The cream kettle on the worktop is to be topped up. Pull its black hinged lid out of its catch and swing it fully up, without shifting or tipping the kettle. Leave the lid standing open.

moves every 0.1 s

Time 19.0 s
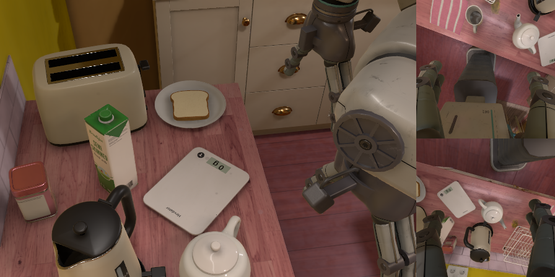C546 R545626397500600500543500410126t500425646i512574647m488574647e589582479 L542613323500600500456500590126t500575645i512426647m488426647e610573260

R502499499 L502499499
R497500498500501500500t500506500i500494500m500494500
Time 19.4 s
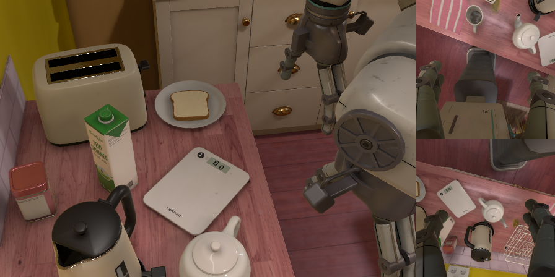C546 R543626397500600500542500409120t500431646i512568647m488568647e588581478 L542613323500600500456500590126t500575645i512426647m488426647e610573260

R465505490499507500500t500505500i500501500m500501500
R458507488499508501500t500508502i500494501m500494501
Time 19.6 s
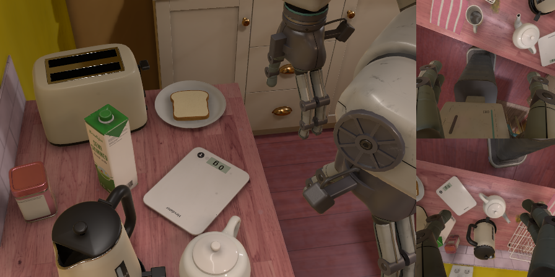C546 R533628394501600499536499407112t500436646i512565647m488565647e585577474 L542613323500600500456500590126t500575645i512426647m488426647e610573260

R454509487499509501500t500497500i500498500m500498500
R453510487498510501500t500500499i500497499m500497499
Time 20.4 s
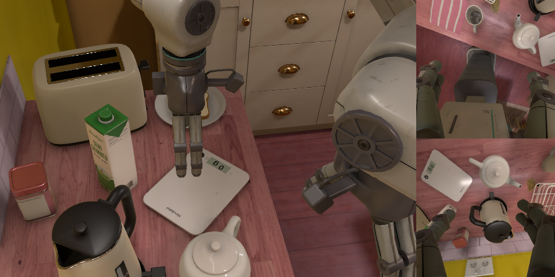C546 R494638383500600495508495400097t500443647i512556648m488556648e560573453 L541613323500600500456500590126t500575645i512426647m488426647e610573260

R455516487498512501500e465516478
R455518487498512501500e466518477
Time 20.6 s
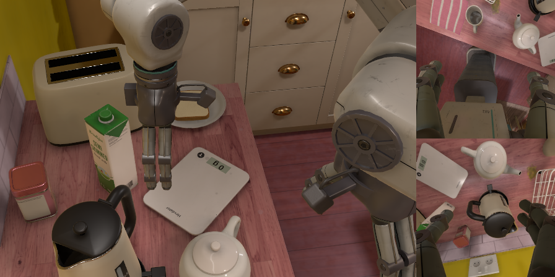C546 R482643379499600493497493400103t500439646i512559647m488559647e553576449 L542613322500600500456500590126t500575645i512426647m488426647e610573260

R455519488498513501500e467521477
R457520488498514501500e469521476 L502498500
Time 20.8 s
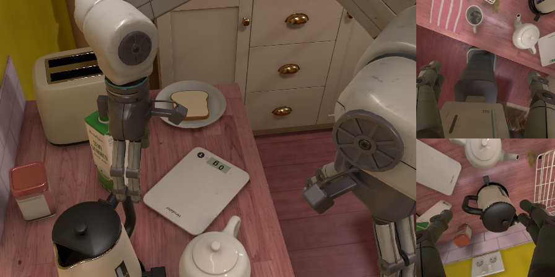C546 R472648376499600492487492401103t500439646i512560647m488560647e546580443 L542613322500600500456500590126t500575645i512426647m488426647e610573260

R458522489498514501500e472520473
R461522489498514501500
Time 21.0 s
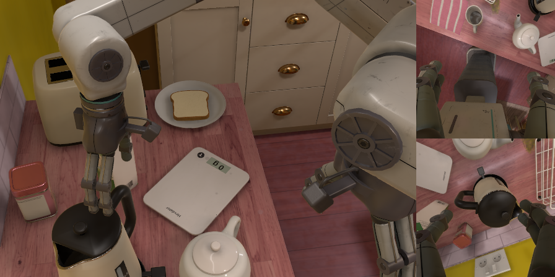C546 R462653374498600491477491403103t500439646i512560647m488560647e540584438 L541613323500600500456500590126t500575645i512426647m488426647e610572260

R464523490498513501500
R472519491498511501500
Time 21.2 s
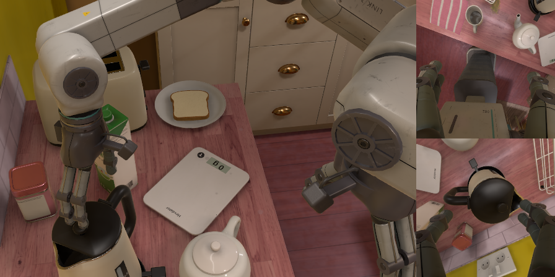C546 R455658372497599490468490406103t500439646i512560647m488560647e536588432 L541613323500600500456500590126t500575645i512426647m488426647e610572260

R482514494499508501500
R491507497499505501500
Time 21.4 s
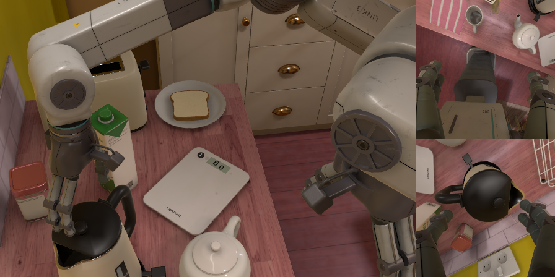C546 R451661371496599490463489408103t500439646i512560647m488560647e533591428 L541613322500600500456500590126t500575645i512426647m488426647e610572260

R498501499
hold
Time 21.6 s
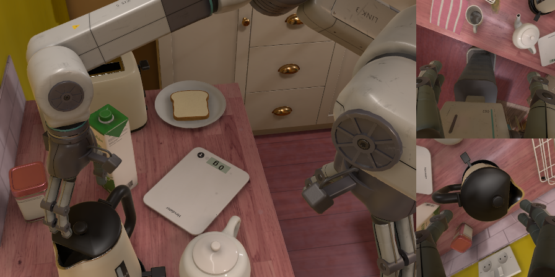C546 R450662371496599489462489408103t500439646i512560647m488560647e533591427 L541613323500600500456500590126t500575645i512426647m488426647e610572260

hold
hold
hold
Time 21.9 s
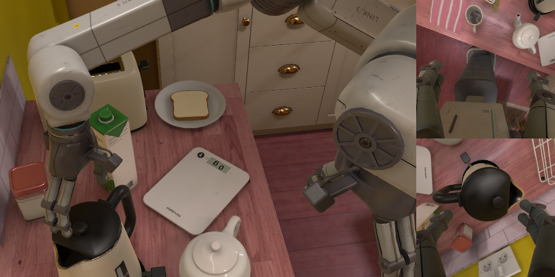C546 R451662371496599489462488408103t500439646i512560647m488560647e533591427 L542613323500600500456500590126t500575645i512426647m488426647e610572260

hold
R503497499
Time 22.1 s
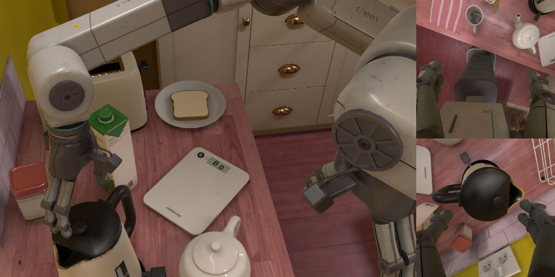C546 R450662371496599489462488408103t500439646i512560647m488560647e533591427 L541613323500600500456500590126t500575645i512426647m488426647e610572260

hold
hold
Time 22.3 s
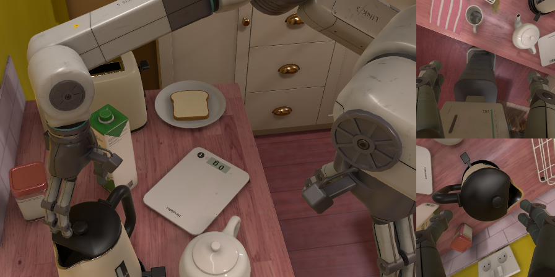C546 R451661370496599489462488408103t500439646i512560647m488560647e533591428 L541613323500600500456500590126t500575645i512426647m488426647e610572260

hold
R502498499
Rt500504500i500498500m500498500
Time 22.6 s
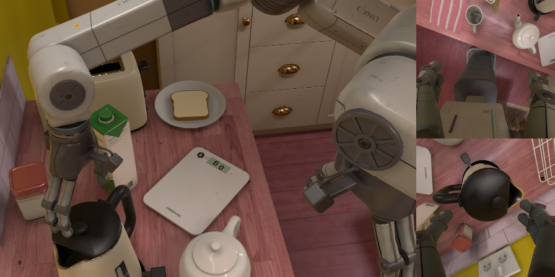C546 R451661371496599489462488408103t500439646i512560647m488560647e533591428 L542613323500600500456500590126t500575645i512426647m488426647e610572260

R505502500t500510500i500492500m500492500
R507506501t500513500i500488500m500488500
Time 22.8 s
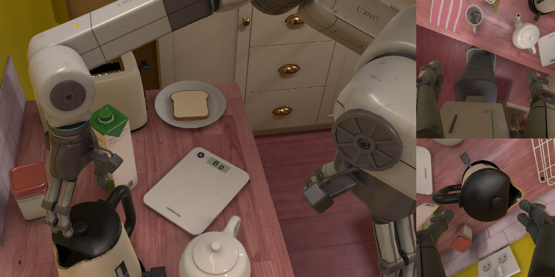C546 R451662370496599489463488408098t500443646i512558647m488558647e533591428 L541613323500600500456500590126t500575645i512426647m488426647e610572260

R507511502500501500500i500488500m500488500
R505516502i500488500m500488500
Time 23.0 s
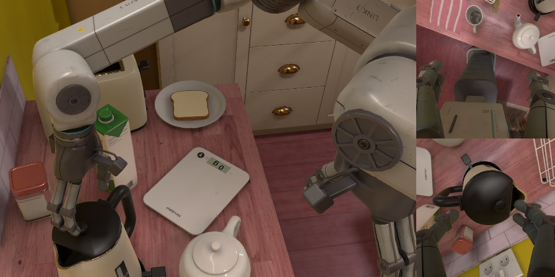C546 R452664371496599489462488408082t500451646i512550647m488550647e533591429 L542613323500600500456500590126t500575645i512426647m488426647e610572260

R504516501t500503500i500488500m500488500
R503514500t500504500i500495500m500495500
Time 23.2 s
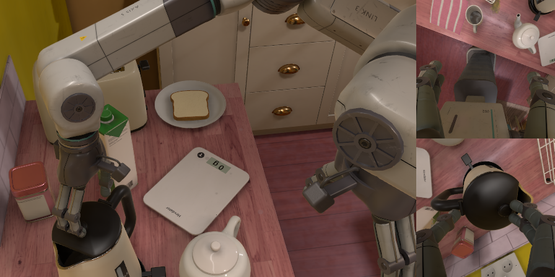C546 R453668371496599489462488408075t500452646i512544647m488544646e533592430 L542613323500600500456500590126t500575645i512426647m488426647e610572260

R502509499t500506500i500501500m500501500
R503508501t500508500i500501500m500501500
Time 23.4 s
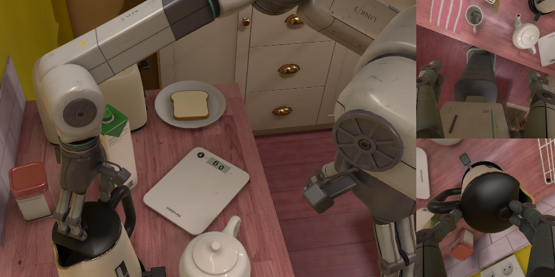C546 R453670371495599489462488408072t500455646i512544646m488545646e533593430 L542613322500600500456500590126t500575645i512426647m488426647e610572260

R503506502t500502500i500493500m500492500
R502503501501500500500t500513499i500483499m500482499
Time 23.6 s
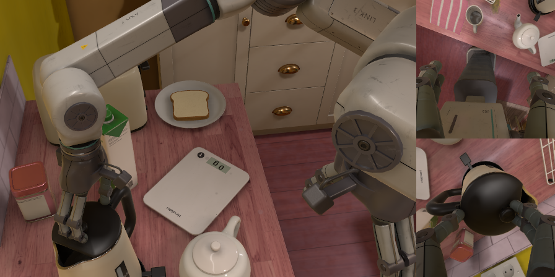C546 R453671371496599489462488408070t500458646i512545646m488546646e532593430 L542613322500600500456500590126t500575645i512426647m488426647e610572260

R502503501t500525495i500473496m500472496
Rt500529493i500472495m500470495
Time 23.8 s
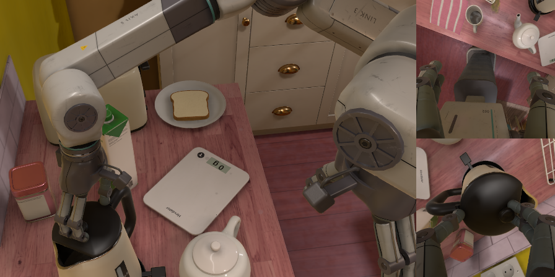C546 R453671371495599490462489408067t500458646i512541647m488544647e532593429 L542613323500600500456500590126t500575645i512426647m488426647e610572260

R502505502t500530492i500471494m500469494
R502507502t500525494i500477496m500475496
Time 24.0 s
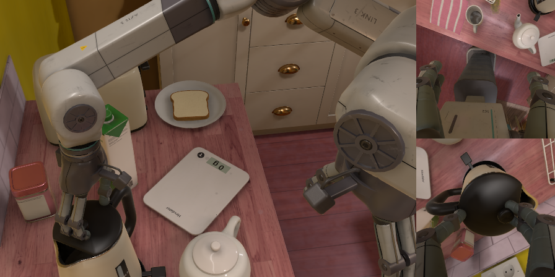C546 R453671371496599491462490408061t500461645i512537646m488539646e532593429 L542613322500600500456500590126t500575645i512426647m488426647e610572260

R503508503498500501500t500518497i500482498m500481498
R503508503497500501500t500511499i500487499m500486499
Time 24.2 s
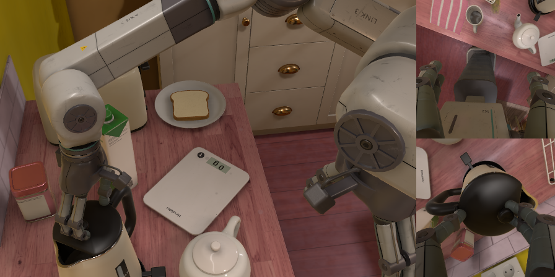C546 R453672371495599490461489408061t500461645i512537646m488539646e532593429 L542613322500600500456500590126t500575645i512426647m488426647e610572260

R503508503495500502500t500507499i500490499m500489499
R503507503492500503500t500505500i500491499m500489499
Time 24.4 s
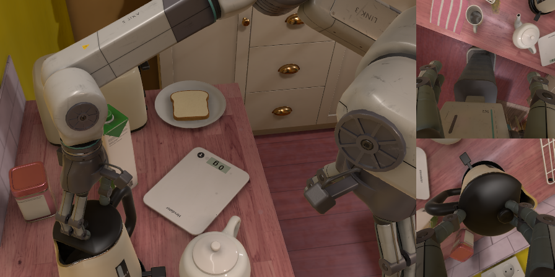C546 R453671371495599488462487409062t500460645i512538647m488540647e533593430 L542613322500600500456500590126t500575645i512426647m488426647e610572260

R503505503490500504500t500504500i500492499m500490499
R502504502487500505500t500505501e505512530
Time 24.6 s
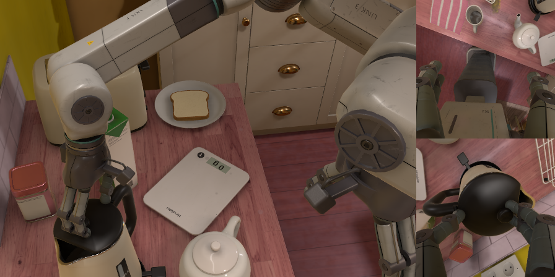C546 R453671372493599485462483409062t500459644i512538647m488540647e534593434 L542613322500600500456500590126t500575645i512426647m488426647e610573260

R502504503487500505500t500506501i500491499m500489499e506516533
R504504505488500505500i500490499e506515530
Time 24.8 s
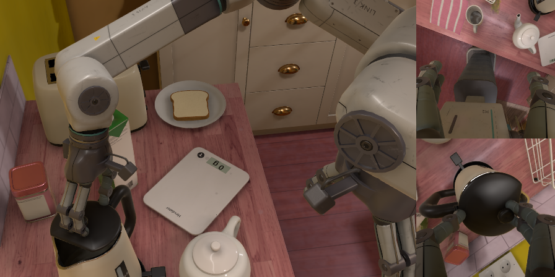C546 R453670371489596475463473411062t500460644i512538646m488540647e535595440 L542613322500600500456500590126t500575645i512426647m488426647e610572260

R504506505490500504500e506511523
R503506503493500503500
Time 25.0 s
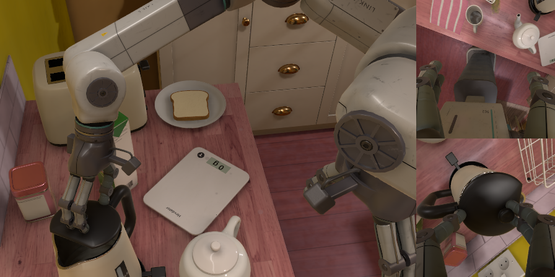C546 R453669372486594469464466413062t500461644i512539647m488541647e536596445 L542613323500600500456500590126t500575645i512426647m488426647e610573260

hold
hold
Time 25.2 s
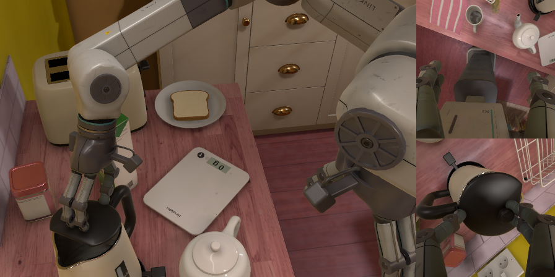C546 R453669372485593467464463414062t500461645i512539647m488541647e537597446 L542613323500600500456500590126t500575645i512426647m488426647e610573260

R503506502496500501500t500504500i500492499m500491499
R503503504493500502500t500502500i500497500m500496500
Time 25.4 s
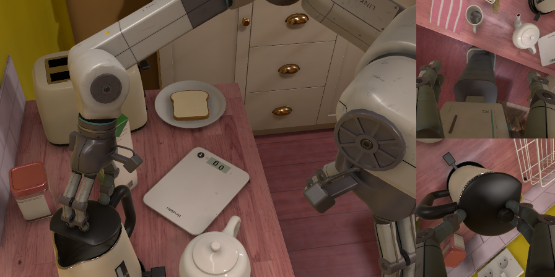C546 R453669372485593465464462415062t500461645i512539646m488541647e537597447 L542613322500600500456500590126t500575645i512426647m488426647e610573260

R504501505491500504500t500499500i500501500m500501500
R504498506489500505500t500498500i500501500m500501500
